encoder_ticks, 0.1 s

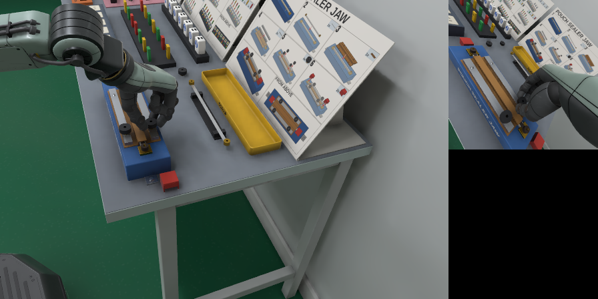R joints 23 5 91 23 -68 -42, 579 -112 876, 0 -1 -100, 96 27 0, 14, tips 20 41 148, 30 74 149, 7 75 149, -14 52 67. Torso joints 791. Base. Camera 375 -690 1361, 42 61 -68, 86 -51 7
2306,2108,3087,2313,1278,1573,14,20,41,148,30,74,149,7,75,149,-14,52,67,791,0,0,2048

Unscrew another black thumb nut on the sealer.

2340,2163,3018,2406,1186,1362,0,19,63,140,29,65,146,7,63,145,-14,52,67,791,0,0,2048
